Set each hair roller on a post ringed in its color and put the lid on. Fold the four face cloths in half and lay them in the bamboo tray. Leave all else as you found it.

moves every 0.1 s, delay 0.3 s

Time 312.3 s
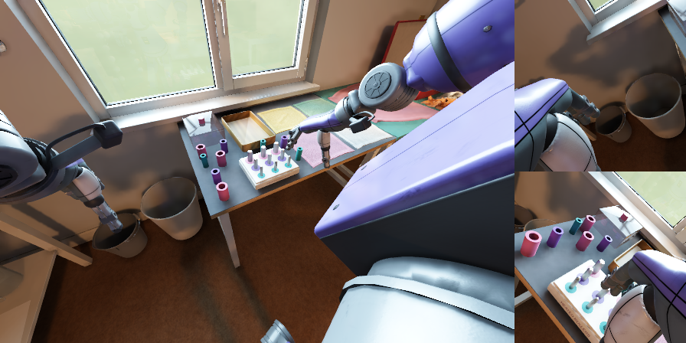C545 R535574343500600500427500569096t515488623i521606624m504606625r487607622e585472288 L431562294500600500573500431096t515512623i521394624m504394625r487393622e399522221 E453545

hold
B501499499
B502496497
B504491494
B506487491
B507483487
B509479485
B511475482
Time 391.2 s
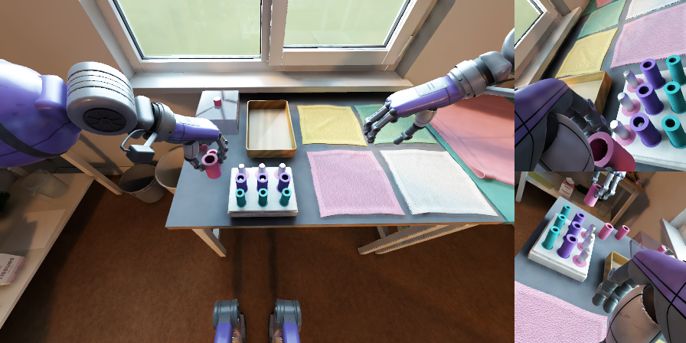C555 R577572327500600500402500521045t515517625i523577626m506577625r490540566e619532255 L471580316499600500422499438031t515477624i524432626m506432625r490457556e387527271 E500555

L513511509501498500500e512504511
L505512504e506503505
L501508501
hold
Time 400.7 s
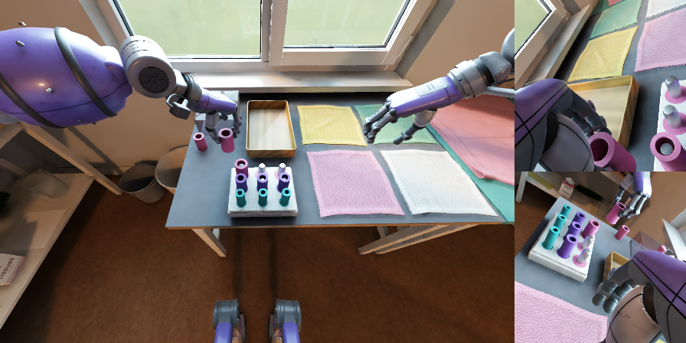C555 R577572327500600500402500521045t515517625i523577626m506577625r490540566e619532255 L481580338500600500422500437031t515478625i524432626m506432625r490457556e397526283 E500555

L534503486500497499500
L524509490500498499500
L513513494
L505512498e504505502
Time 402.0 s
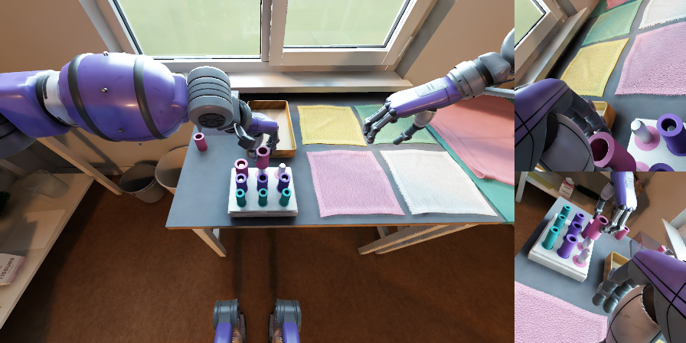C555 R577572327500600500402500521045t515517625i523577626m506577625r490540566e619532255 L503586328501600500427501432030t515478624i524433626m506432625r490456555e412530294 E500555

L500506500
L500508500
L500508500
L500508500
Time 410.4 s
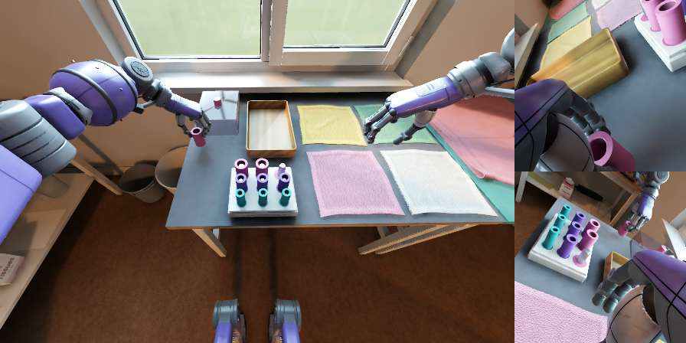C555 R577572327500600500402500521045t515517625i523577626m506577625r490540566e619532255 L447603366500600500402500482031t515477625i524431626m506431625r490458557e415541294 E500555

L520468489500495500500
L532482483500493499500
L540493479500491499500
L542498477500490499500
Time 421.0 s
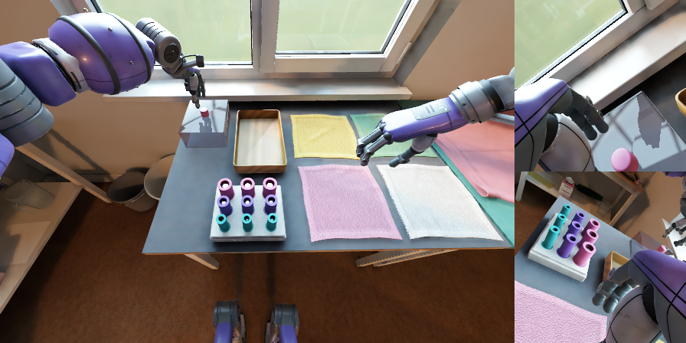C555 R567572309500600500402500521045t515517625i523577626m506577625r490540566e624528242 L449584389500600500501500400049t515485625i524422626m507421626r490460566e417527297 E500555

hold
hold
hold
L500505500
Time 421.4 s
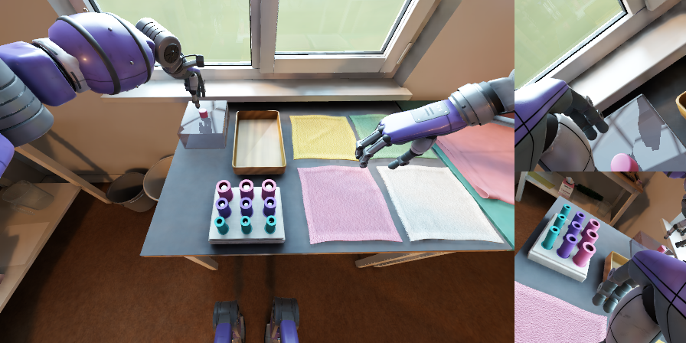C555 R566572308500600500402500521045t515517625i523577626m506577625r490540566e624528241 L449584389500600500501500400049t515485625i524422626m507421626r490460566e418527297 E500555

L500510500
L500517501
L499523501
L500524500
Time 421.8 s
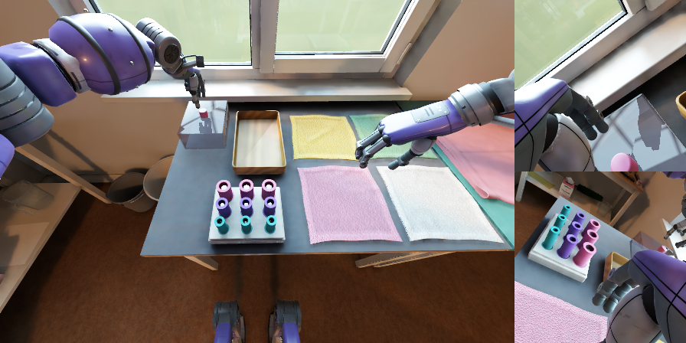C555 R566572308500600500402500521045t515517625i523577626m506577625r490540566e624528241 L449585389500600500501500400049t515485625i524422626m507421626r490460566e418528297 E500555

L500518500
L500514500
L500512500
hold
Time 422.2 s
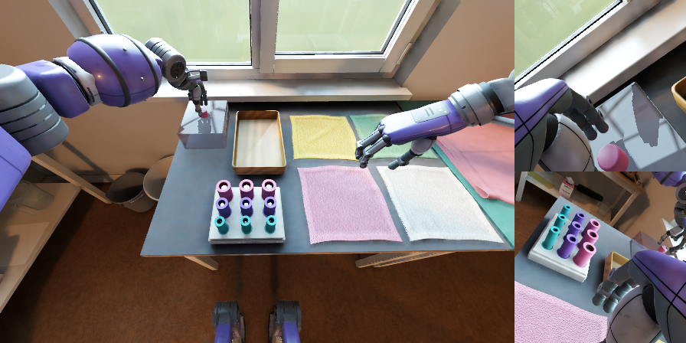C555 R566572308500600500402500521045t515517625i523577626m506577625r490540566e624528241 L449594389500600499501499400049t515485625i524422626m507421626r490460566e419532297 E500555

hold
L500501500
Lm500501500
Lt500497500i500504500m500503500
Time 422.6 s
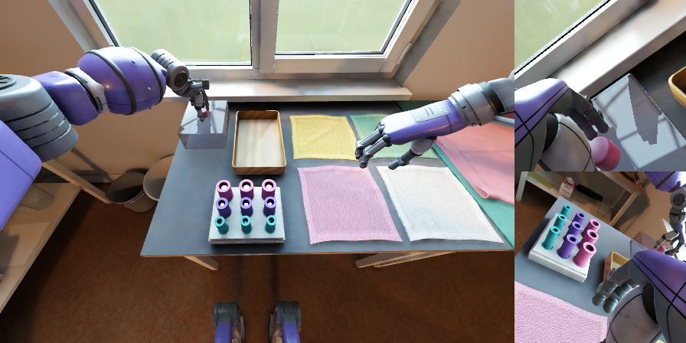C555 R566572308500600500402500521045t515517625i523577626m506577625r490540566e624528241 L449598389500600500501500400048t515485625i524422626m506421626r490460566e420535297 E500555

Lt500494500i500506500m500505500
Li500506500m500505500
Lt500494500i500506500m500505500
Lt500494500i500507500m500505500
Lt500494500i500507500m500505500
Lt500493500i499507500m500505500
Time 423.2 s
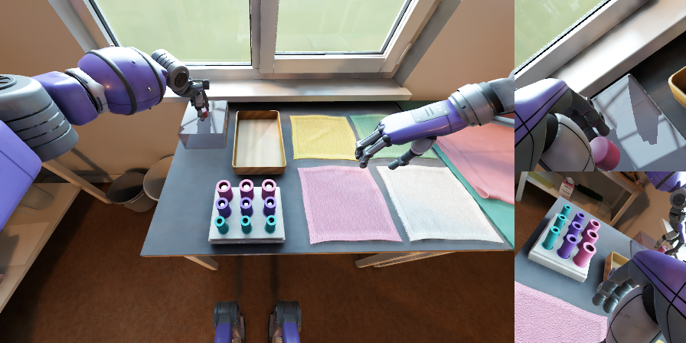C555 R566572308500600500402500521045t515517625i523577626m506577625r490540566e624528241 L449598389500600500501500400040t515481625i524427626m506426625r490460566e420535297 E500555

Lt500493499i499507500m500505500
Lt500492499i500502499m500505500
Lt500498499m500506500
Lt501493498i499506498m500503499
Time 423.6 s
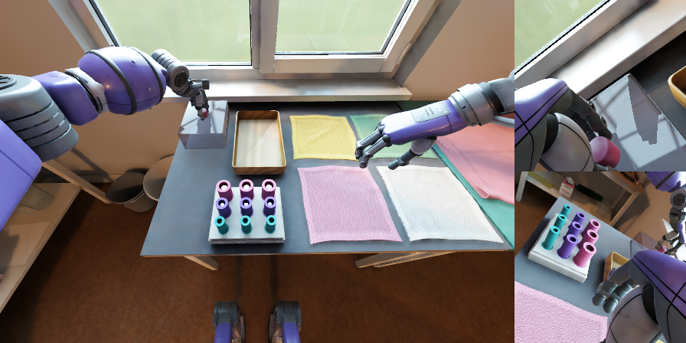C555 R566572308500600500402500521045t515517625i523577626m506577625r490540566e624528241 L449598389500600500501500400028t515476625i524434626m506432625r490460566e420535297 E500555

Lt502482495i498512497m499507497r500499498
Lt503471490i498516495m499511494r500500497
Lt503469489i498517495m499513494r500500497
Lr500500497
Lm500512495r500500497
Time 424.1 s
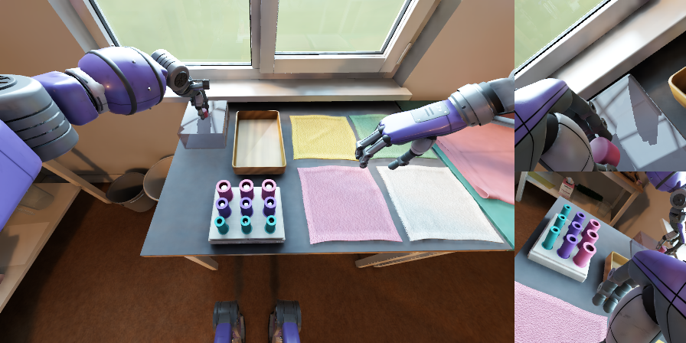C555 R566572308500600500402500521045t515517625i523577626m506577625r490540566e624528241 L449598389500600500501500400023t515474625i524437626m506436625r490460565e420535297 E500555

Lr500500497
hold
Li496516494r500499497
hold
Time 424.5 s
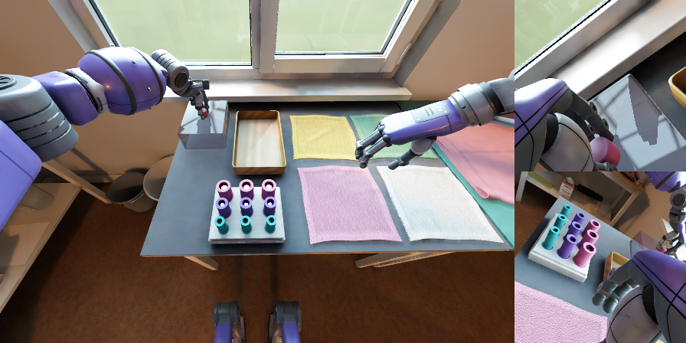C555 R566572308500600500402500521045t515517625i523577626m506577625r490540566e624528241 L449598389500600500501500400021t515473625i525438626m506437625r490460561e420535297 E500555

L500497500
L500493500r500499499
L500484500
L500477500
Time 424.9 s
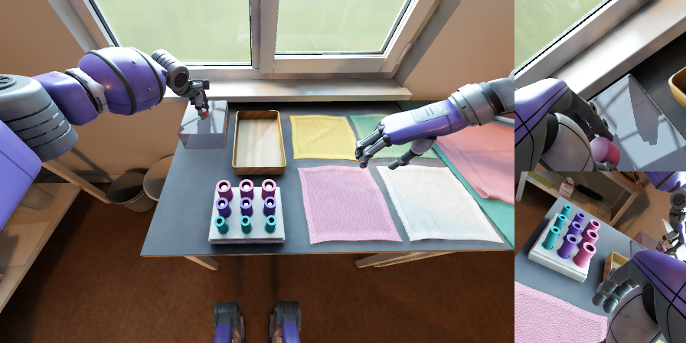C555 R566572308500600500402500521045t515517625i523577626m506577625r490540566e624528241 L449598389500600500501500400021t515473625i525438626m506437625r490459557e420535297 E500555

L501469499500501500500t505470489r499499499e495482499
L502465496500502500500e491479496
L505465488500504500500
L509469479500506500500
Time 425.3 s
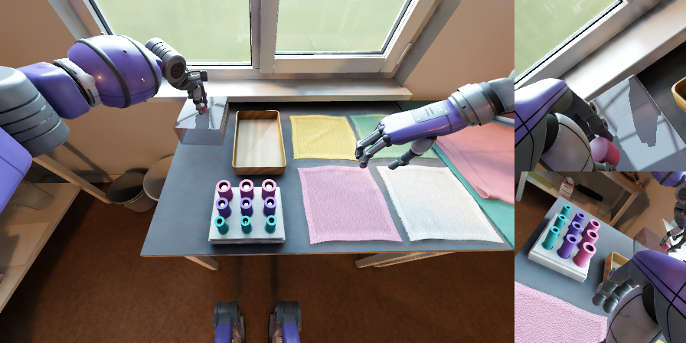C555 R566572308500600500402500521045t515517625i523577626m506577625r490540566e624528241 L449591389500600500501500400021t514473624i524438626m506436625r490458557e419532297 E500555

L511473472500509500500
L513479468499511500500
L515484466499512500500
L516488466499513500500e481492485
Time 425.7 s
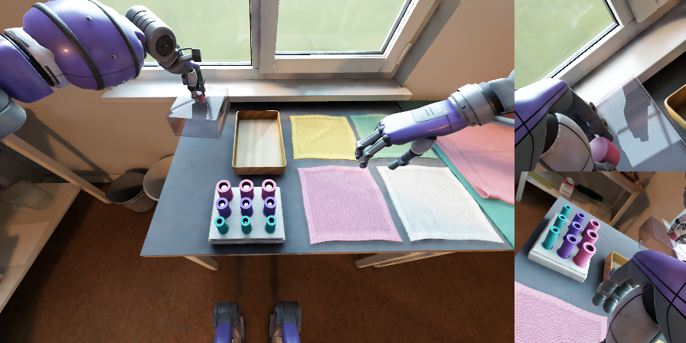C555 R566572308500600500402500521045t515517625i523577626m506577625r490540566e624528241 L452577383500600501493501400021t514473624i524438626m506436625r489457556e412524294 E500555

L515491466500515500500e483492486
L514495470500515500500
L514499471499515500500
L514501471499515500500
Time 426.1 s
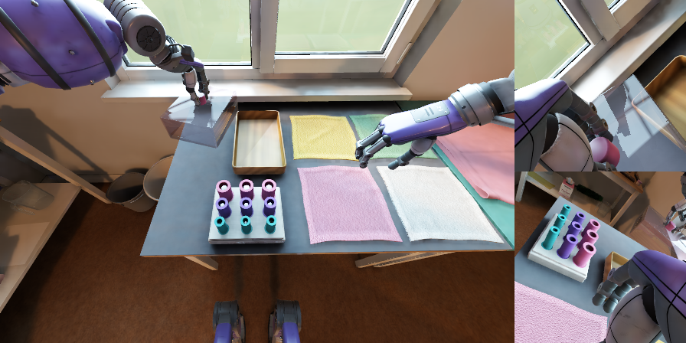C555 R566572308500600500402500521045t515517625i523577626m506577625r490540566e624528241 L458571369499600500477500403021t514473624i524438626m506436625r489457556e403521288 E500555

L514499473499515499500
L513499473499515499500
L513500473499515500500
L513500473500515500500
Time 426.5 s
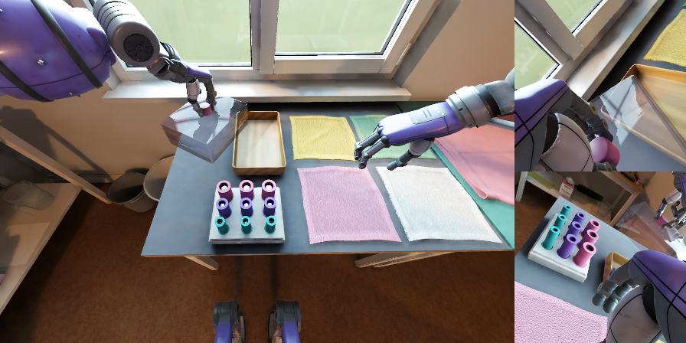C555 R566573308500600500402500521045t515517625i523577626m506577625r490540566e624528241 L464571355499600501453500412021t514473624i524438626m506436625r489457556e398521283 E500555

L514499473500514500500e495498495
L513500472499514500500e495498495
L514499472499515500500e496500496
L513499473499515499500e498499497
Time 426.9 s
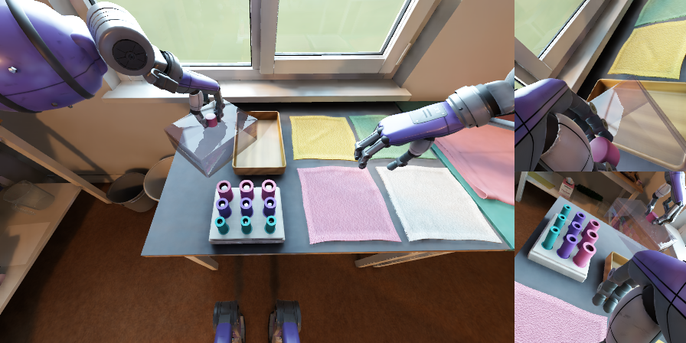C555 R566573308500600500402500521045t515517625i523577626m506577625r490540566e624528241 L470571343499600501435500424021t514473624i524438626m506436625r489457556e394522280 E500555

L513500473499515500500e498502498
L513500473500515500500e498501498
L514500472500515500500
L514499473500515500500
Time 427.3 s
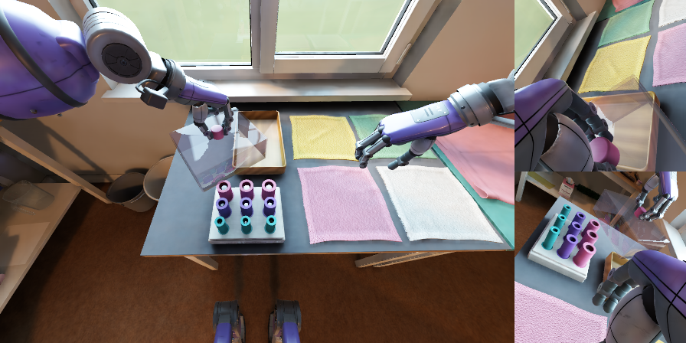C555 R566573308500600500402500521045t515517625i523577626m506577625r490540566e624528241 L476571331500600500419500441021t514473624i524438626m506436625r489457556e393521278 E500555

L513500473499514500500
L513499473499514500500
L513500473499515500500t506470489i497517494
L513500472499515500500
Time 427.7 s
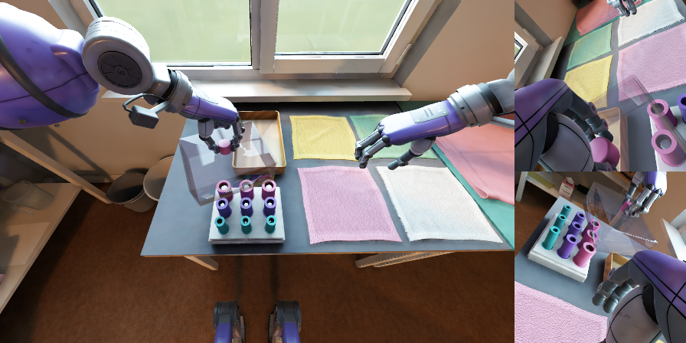C555 R566573308500600500402500521045t515517625i523577626m506577625r490540566e624528241 L482571319499600501408500461021t514473624i524438626m506436625r489457556e392522278 E500555

L512499474500514499500e504500504
L512499476500513499500e503498504
L510499481499510500500
L507499486500508500500
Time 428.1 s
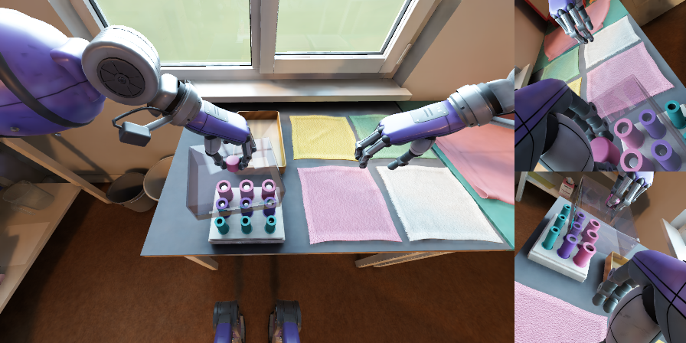C555 R566572308500600500402500521045t515517625i523577626m506577625r490540566e624528241 L487571307499600500402499482021t515473624i525438626m506436625r489457556e394523279 E500555

L505500489500506500500
L504500492500504500500
L502499495
L501499498499501500500
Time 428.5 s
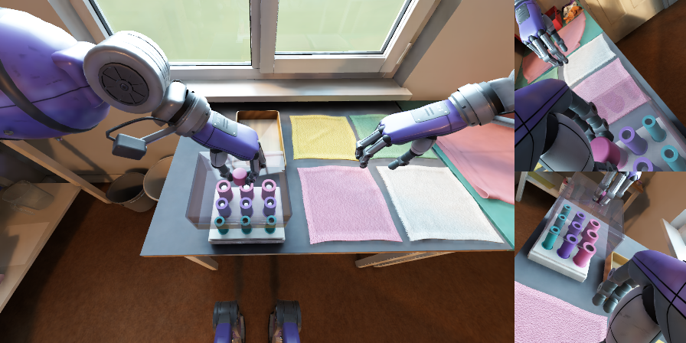C555 R566572308500600500402500521045t515517625i523577626m506577625r490540566e624528241 L491571299500600500400500497021t515473624i525438626m506436625r489457556e395522281 E500555

L500499500
L500499500500500500500
L500499500
hold
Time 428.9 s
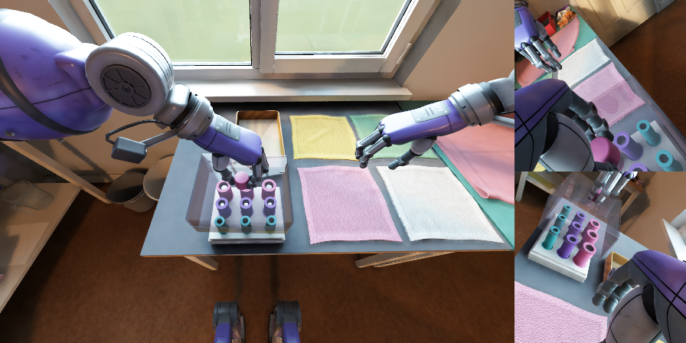C555 R566572308500600500402500521045t515517625i523577626m506577625r490540566e624528241 L492571297500600500400500500021t515473624i525438626m506436625r489457556e396522282 E500555

L500500500
L500503501499499499500
L500506502499498498500
L500508502499498498500
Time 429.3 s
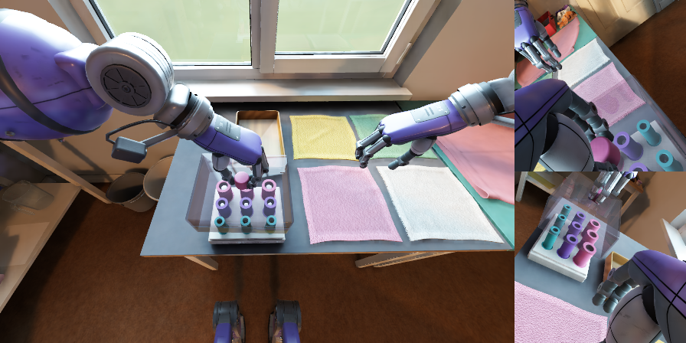C555 R566572308500600500402500521045t515517625i523577626m506577625r490540566e624528241 L492571297500600500400500500021t515473624i525438626m506436625r489457556e396522282 E500555

L500509501
L500512500500499499500
L500514500
L500515500
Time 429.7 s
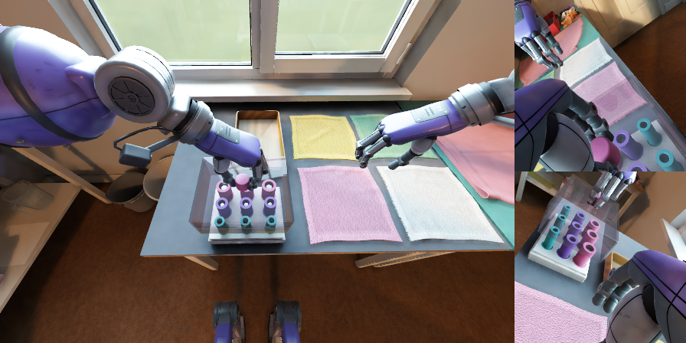C555 R566572308500600500402500521045t515517625i523577626m506577625r490540566e624528241 L492574298502600498400502498021t515473624i525438626m506436625r489457556e395524281 E500555

L500514500
L500514500e502503501
L500514500
L500512500
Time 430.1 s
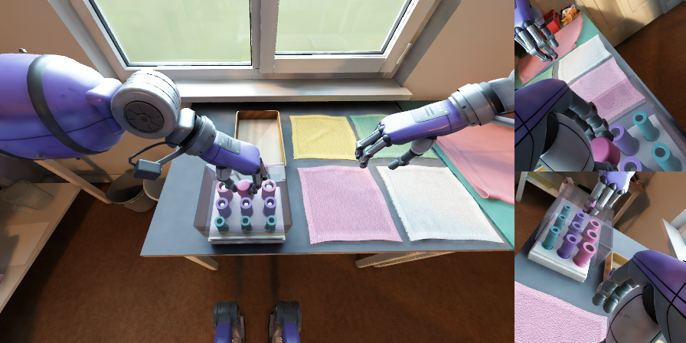C555 R566572308500600500402500521045t515517625i523577626m506577625r490540566e624528241 L492580298503600498400503497021t515473624i525438626m506436625r489457556e395528281 E500555

L500510500t504470489i496518493
L500506500
L500501500
hold
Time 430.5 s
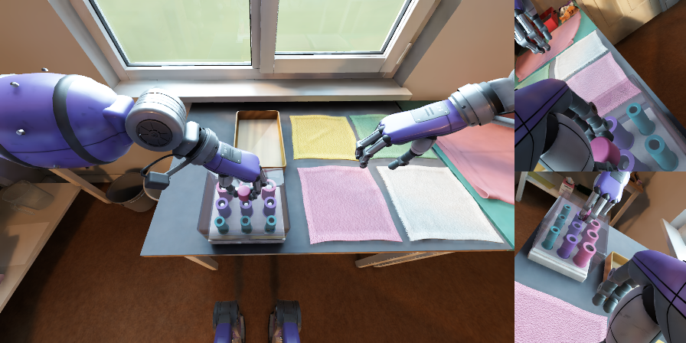C555 R566572308500600500402500521045t515517625i523577626m506577625r490540566e624528241 L492587298503600498400503497021t515473624i525438626m506436625r489457556e396530281 E500555

hold
L501501500500501500500
L501503500
L500504499
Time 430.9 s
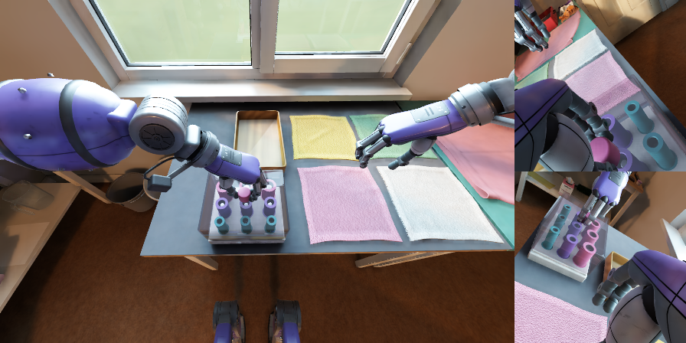C555 R566572308500600500402500521045t515517625i523577626m506577625r490540566e624528241 L492588298503600498400503497021t515473624i525438626m506436625r489457556e396531281 E500555

L500504499
L500504499
L500504500
hold
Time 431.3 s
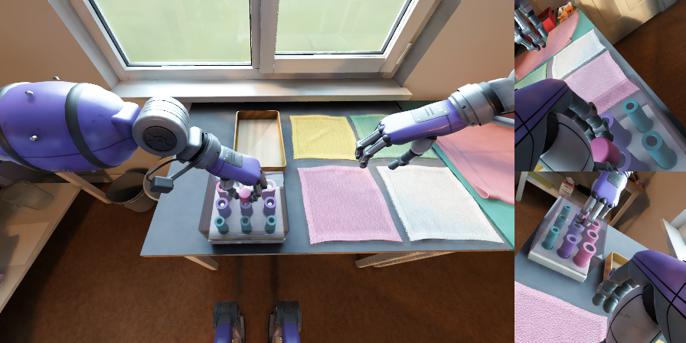C555 R566572308500600500402500521045t515517625i523577626m506577625r490540566e624528241 L492589298503600499400503498021t515473624i525438626m506436625r489457556e396532281 E500555

L500500500
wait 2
L500501500
hold
L500502500
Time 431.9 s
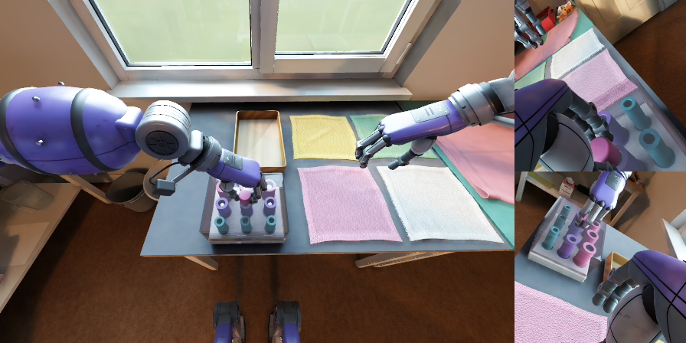C555 R566572308500600500402500521045t515517625i523577626m506577625r490540566e624528241 L492591298503600498400503498021t515473624i525438626m506436625r489457556e396533282 E500555

L500503500
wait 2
L500502500t502484496i497509497m500506498
L500500500t499500500i500501500m500501500
L500499500t500501500i500499500m500499500
L500499500t500501500i500499500m500498500
Lt500501500i500498500
L500499500t500502500i500498500m500498500
Lt501507499i500490499m500492499r500501504
L500499500t500511499i499486499m500487499r501502506
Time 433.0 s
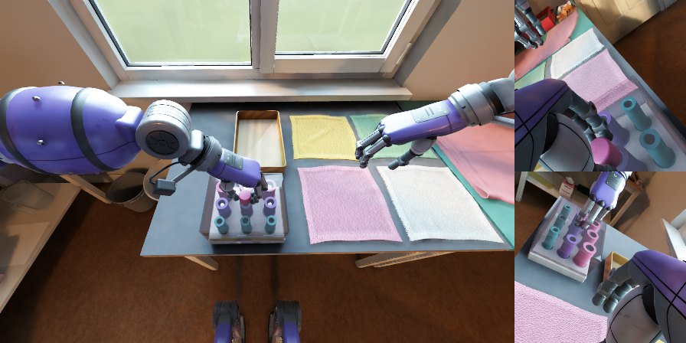C555 R566572308500600500402500521045t515517625i523577626m506577625r490540566e624528241 L492591298503600498400502498026t515476625i525435626m506434626r489457556e396533282 E500555

L500497500t500508500m500489500r501502507
L500493500r500501505
L500488500r500501504
L500482500
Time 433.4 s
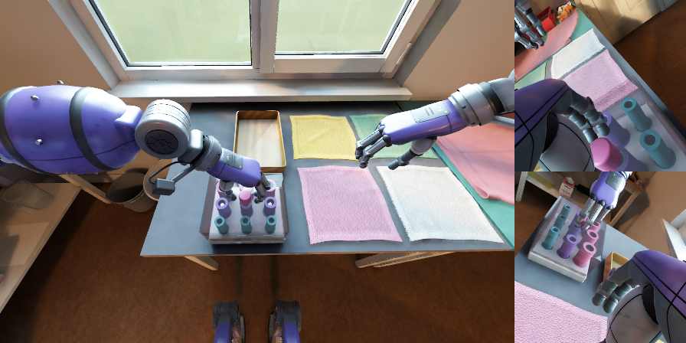C555 R566572308500600500402500521045t515517625i523577626m506577625r490540566e624528241 L492590298503600498400503498045t515484624i524424625m507424625r490459561e396533282 E500555

L500478500
L500476500e499486500
L500480500
L500485500
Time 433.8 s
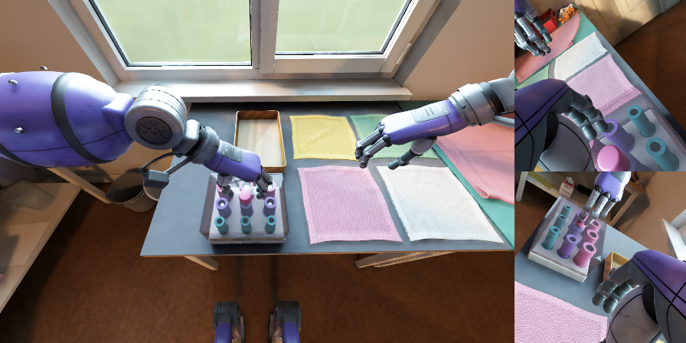C555 R566572308500600500402500521045t515517625i523577626m506577625r490540566e624528241 L492584298503600498400503498051t515486625i524421625m507420625r490460566e396530281 E500555

L500492500
L500497500
hold
hold
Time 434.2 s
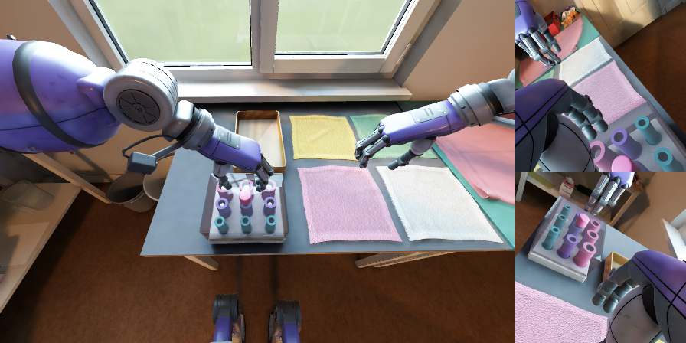C555 R566572308500600500402500521045t515517625i523577626m506577625r490540566e624528241 L492576298503600499400503498051t515486625i524420625m507420625r490460566e395526281 E500555

B502500496
B508499486
B516498471
B524497456
B531496445
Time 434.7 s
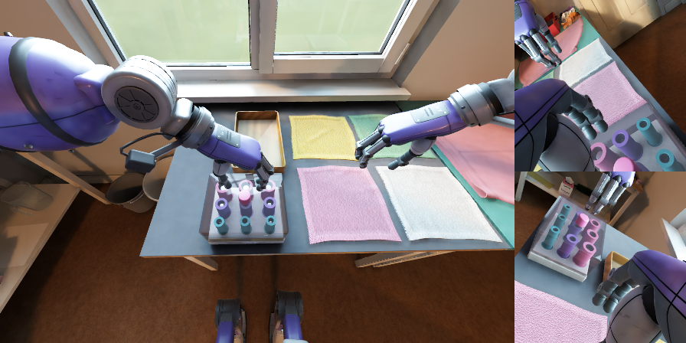C555 R566572308500600500402500521045t515517625i523577626m506577625r490540566e624528242 L492576298503600499400503498051t515486625i524420625m507420625r490460566e395526281 E500555

B536495435
B538494432
B538494431
B537494433
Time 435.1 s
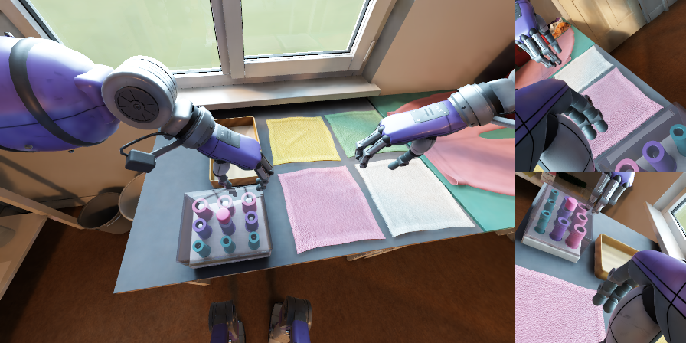C555 R566572308500600500402500521045t515517625i523577626m506577625r490540566e623528243 L492576298503600499400503498051t515486625i524420625m507420625r490460566e394526277 E500555

B533495440
B527496450
L500499499500500500500 B520497462
B512498478
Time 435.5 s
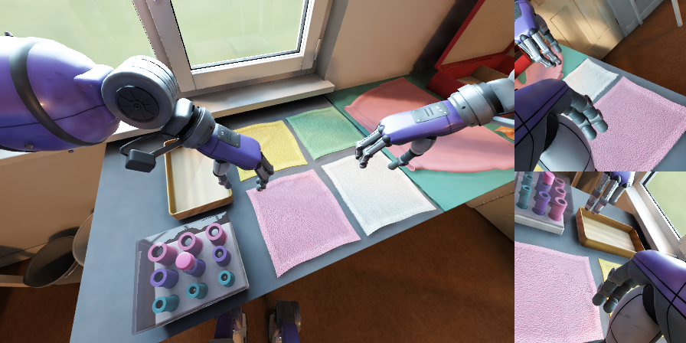C555 R566572308500600500402500521045t515517625i523577626m506577625r490540566e623528242 L492576298503600498400503498051t515486625i524420625m507420625r490460566e394526277 E500555

hold
hold
hold
hold
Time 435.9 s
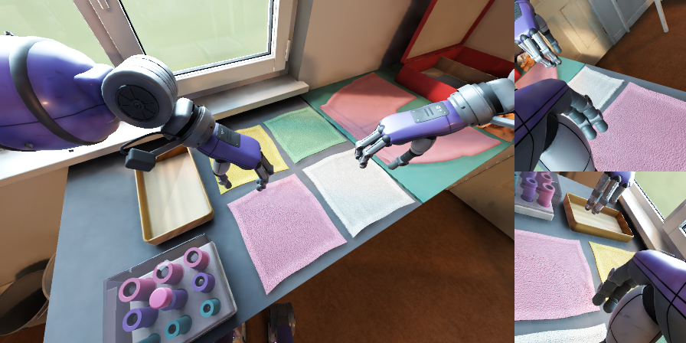C555 R566572308500600500402500521045t515517625i523577626m506577625r490540566e624528241 L492576298502600498400502498051t515486625i524420625m507420625r490460566e395525281 E500555

hold
R496502502500499500500t500497500i500503500m500503500 L499502505500499500500
R491504504500498500500 L498503509
R485506507500496500500 L497506516500498500500
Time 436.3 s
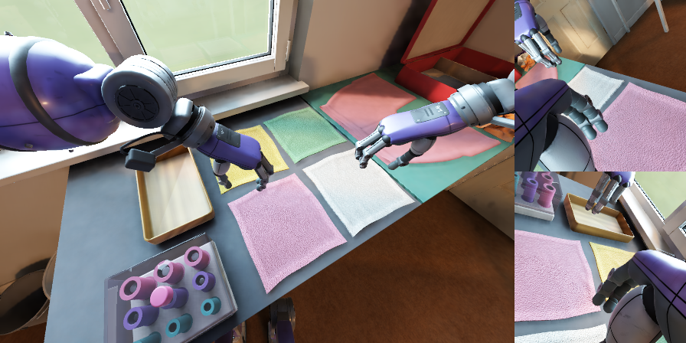C555 R566572308500600500402500521045t515517625i523577626m506577625r490540566e624528241 L492576298503600498400503498051t515486625i524420625m507420625r490460566e396525281 E500555

R478509509500494500500m500501500 L497508523500496500500
R471512512500493500500 L496510531500495501500
R466514515500492500500 L494512537500495501500
R463515516500491500500 L494514540500494500500e508505507
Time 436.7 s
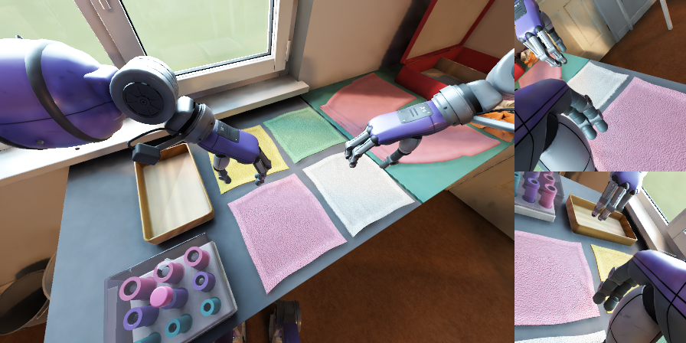C555 R561574310500600500401500516051t515514625i523580626m507580625r490540566e623530246 L491578303503600498400502495051t515486625i524420625m507420625r490460566e396527282 E500555

R461516517500490500500 L493514542501494500500e508504507
R461516517500490500500 L493514542501494501500e511506509
R462516517501491500500 L494515542501494501500e513508510
R461516517501490500500 L494514542501493500500e514508510
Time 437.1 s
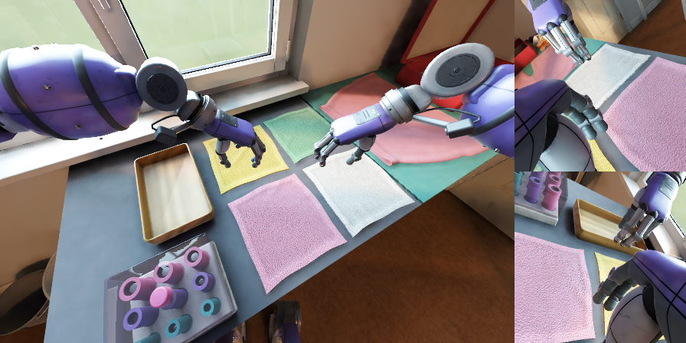C555 R545581317500600499400500503051t515514625i523580626m507580625r490540566e616536260 L489583320502600498401502487051t515486625i524420625m507420625r490460566e399529284 E500555

R460516517501490500500 L493514543501493500500e515508510
R460515517501490500500 L493515542501494501500e518509511
R461516516500490501500 L494514542501494501500e520508512
R461516516500491501500 L494514542501493501500e522508512
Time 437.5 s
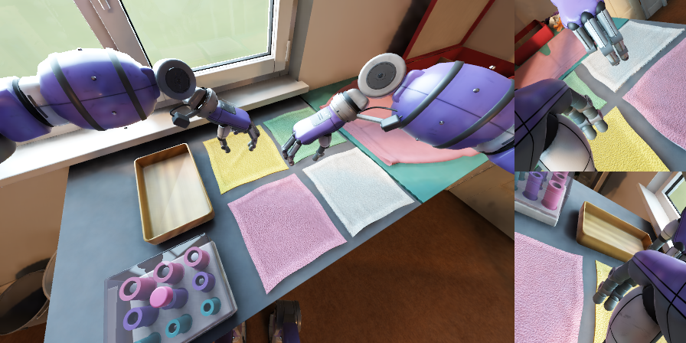C555 R528588325500600500401500488051t515514625i523580626m507580625r490540566e604543276 L486590338502600498403501477051t515486625i524420625m507420625r490460566e404533289 E500555

R461516517501491500500 L493515543501493501500e526509512
R461515517501490500500 L493514543502494501500e530510513
R462517516501490500500 L494515541502494501500e534510513
R470520514501493500500 L495519532501495500500
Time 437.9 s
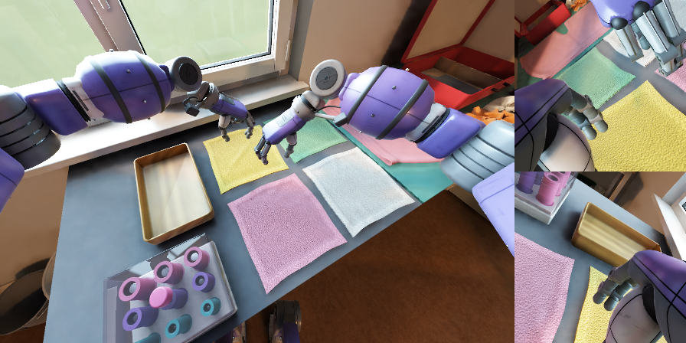C555 R513594331500600499403500475051t515514625i523580626m507580625r490540566e587547289 L484595354501600498405500469051t515486625i524420625m507420625r490460566e414536294 E500555

R480522511501496500500 L496522522501497500500
R490523507 L497522512
R496522505 L498521506
R499520504 L499520504
